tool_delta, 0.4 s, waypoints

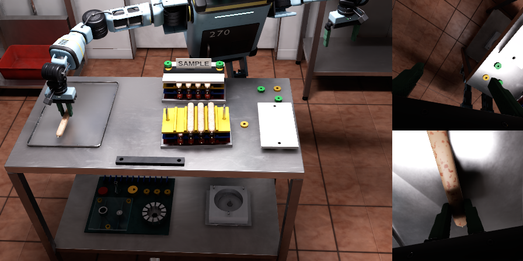R -574 1180 1371, 0 100 1, -100 0 6, 23. L 533 937 1486, 0 100 -1, -96 0 -29, 110. Base. Camera 1228, -2 69 73, 100 3 0

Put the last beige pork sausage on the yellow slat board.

R505362422500500499498 L500500500 B500500500
